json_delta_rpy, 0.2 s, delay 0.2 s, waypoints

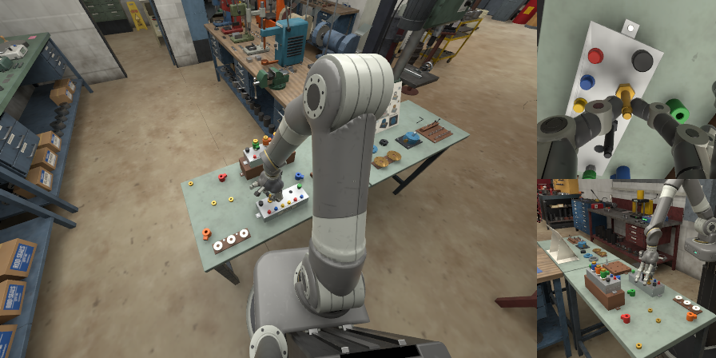R 465 99 110, 4 3 -100, 75 66 5, 6, tips 0 -16 175, 30 101 174, 0 13 178, -30 103 173. Base. Camera 13 150 867, 59 -6 -81, -9 -100 0

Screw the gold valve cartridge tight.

{"arm": {"position": {"x": -0.2, "y": 0.5, "z": 1.4}, "rotation": {"roll": 0.1, "pitch": 0.1, "yaw": -52.5}, "grip": 0.00, "thumb": {"thumb_x": 0.0, "thumb_y": 28.2, "thumb_z": -15.1}, "index": {"index_x": 0.0, "index_y": -2.2, "index_z": 1.3}, "middle": {"middle_x": 0.0, "middle_y": -41.0, "middle_z": -26.8}, "ring": {"ring_x": 0.0, "ring_y": 5.3, "ring_z": -3.7}}, "base": {"forward": 0.5, "left": 0.0, "turn_left": 0.0}}
